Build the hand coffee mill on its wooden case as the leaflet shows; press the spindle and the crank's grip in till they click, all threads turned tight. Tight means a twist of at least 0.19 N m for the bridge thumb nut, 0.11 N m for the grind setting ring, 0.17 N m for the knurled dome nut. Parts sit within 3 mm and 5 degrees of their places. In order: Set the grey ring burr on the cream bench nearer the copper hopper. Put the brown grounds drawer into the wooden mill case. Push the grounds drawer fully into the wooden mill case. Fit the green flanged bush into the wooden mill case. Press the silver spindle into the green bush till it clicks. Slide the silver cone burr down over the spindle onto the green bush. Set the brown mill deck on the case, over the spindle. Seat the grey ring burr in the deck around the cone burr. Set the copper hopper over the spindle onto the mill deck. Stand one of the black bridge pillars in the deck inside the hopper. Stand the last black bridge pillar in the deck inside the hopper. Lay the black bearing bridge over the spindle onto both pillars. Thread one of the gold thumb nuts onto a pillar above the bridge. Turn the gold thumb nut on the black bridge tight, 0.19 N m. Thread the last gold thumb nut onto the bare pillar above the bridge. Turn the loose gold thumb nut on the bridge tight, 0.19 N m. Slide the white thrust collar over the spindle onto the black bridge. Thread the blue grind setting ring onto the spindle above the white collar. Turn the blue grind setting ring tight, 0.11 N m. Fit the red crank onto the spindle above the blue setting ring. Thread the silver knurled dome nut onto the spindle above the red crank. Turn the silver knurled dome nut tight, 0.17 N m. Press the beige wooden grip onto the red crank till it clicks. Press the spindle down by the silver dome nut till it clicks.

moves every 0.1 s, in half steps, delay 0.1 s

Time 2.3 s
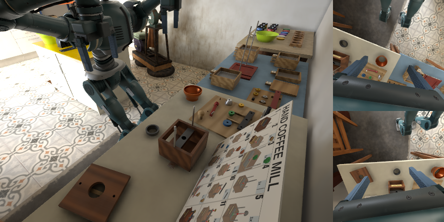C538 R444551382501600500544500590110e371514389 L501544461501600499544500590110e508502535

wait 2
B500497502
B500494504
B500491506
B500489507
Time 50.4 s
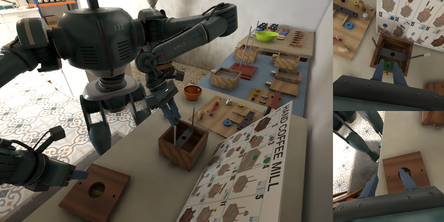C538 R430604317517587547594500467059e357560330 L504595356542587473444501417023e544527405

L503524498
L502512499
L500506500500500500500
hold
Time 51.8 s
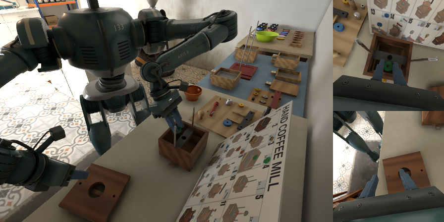C538 R430604317517587547594500467059e357560330 L506600353541587471442500419023e545530406

L510502493
L508502491
L507502492
L508502494500502500500
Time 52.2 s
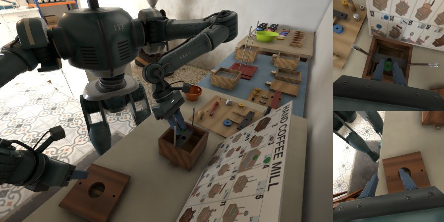C538 R430604317517587547594500467059e357560330 L508601352541587471442500418023e546530406

L508502494
L508502494
L507502492
L510502493
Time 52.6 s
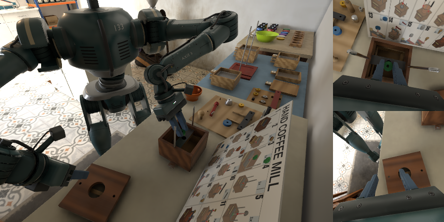C538 R430604317517587547594500467059e357560330 L509601350541587471441500419023e546531407

L510500493
L506502495
L502506496
L500510500
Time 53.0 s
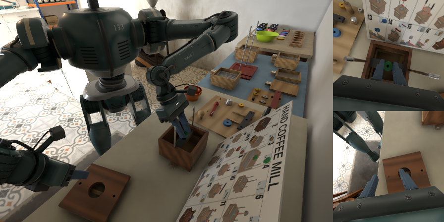C538 R430604317517587547594500467059e357560330 L511602349541587471441500419023e546531407

L500512500
L500512500
L500512500
L500510500
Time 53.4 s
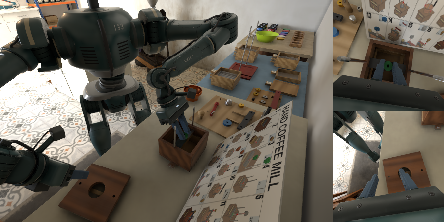C538 R430604317517587547594500467059e357560330 L511604349541587471441500419023e546532407

L500510500
L500508500
L500508500500502500500
L500500500500500500500
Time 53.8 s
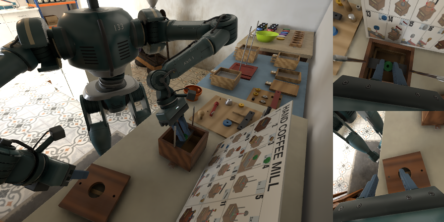C538 R430604317517587547594500467059e357560330 L511605349541586470441500419023e546533406

hold
hold
hold
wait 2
L500500500500502500512
